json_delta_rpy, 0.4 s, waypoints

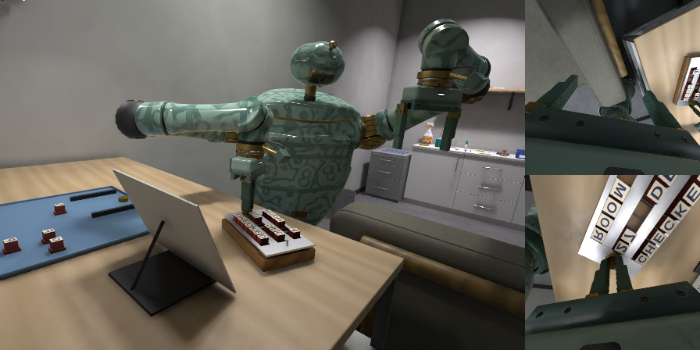R 420 -226 57, 0 0 -100, 87 -49 0, 12. L 512 143 231, 0 0 -100, 0 -100 0, 110. Base. Camera 1079 -331 301, -95 20 -24, 19 98 6

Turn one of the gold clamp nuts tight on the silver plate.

{"right": {"position": {"x": 0.4, "y": -0.1, "z": -7.4}, "rotation": {"roll": 0.2, "pitch": -0.2, "yaw": -40.5}}, "left": {"position": {"x": 0.1, "y": -0.2, "z": -0.3}}}
